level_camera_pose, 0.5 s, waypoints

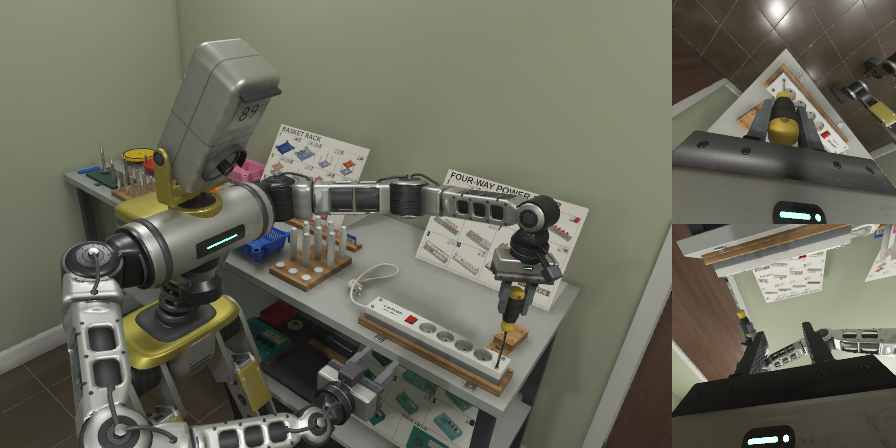R 119 647 721, 62 0 78, -78 1 62, 50. L 389 579 815, 0 100 -1, -100 0 7, 33. Base. Camera 793, 2 45 89, 100 -5 0
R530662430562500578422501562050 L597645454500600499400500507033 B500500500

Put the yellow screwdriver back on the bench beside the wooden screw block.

R530662430562500579421501562050 L597643454499600499400499500023
